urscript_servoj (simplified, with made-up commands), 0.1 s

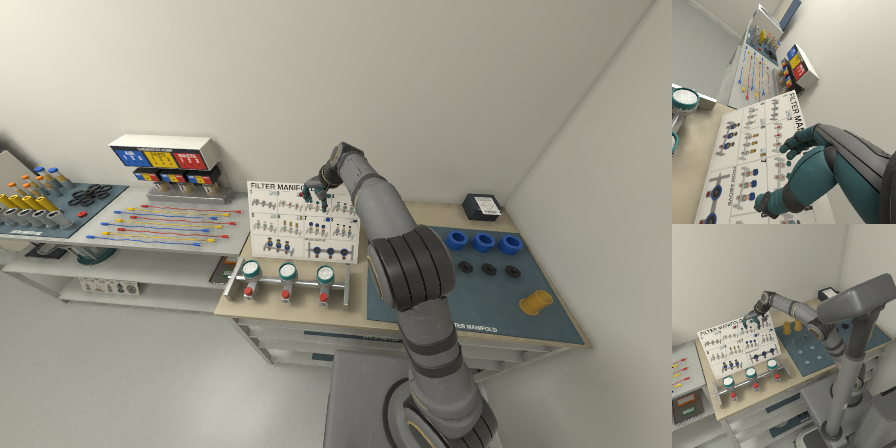R joints -44 29 -27 76 42 51 -50, 529 288 1092, 0 0 -100, 59 81 0, 58, tips 13 4 104, 18 74 106, 3 75 105. Torso joints 578. Base. Camera 19 168 1550, 68 8 -73, 11 -99 0
servoj([-0.7625, 0.5111, -0.4728, 1.3230, 0.7252, 0.8835, -0.8741])
rq_move(73)
set_thumb([0.013, 0.004, 0.104])
set_index([0.018, 0.074, 0.106])
set_middle([0.003, 0.075, 0.105])
set_torso([0.578])
set_base([0.000, 0.000, 0.0000])

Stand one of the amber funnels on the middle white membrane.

servoj([-0.6753, 0.5260, -0.5360, 1.3202, 0.7588, 0.8875, -0.8717])
rq_move(72)
set_thumb([0.013, 0.005, 0.105])
set_index([0.018, 0.073, 0.106])
set_middle([0.003, 0.075, 0.106])
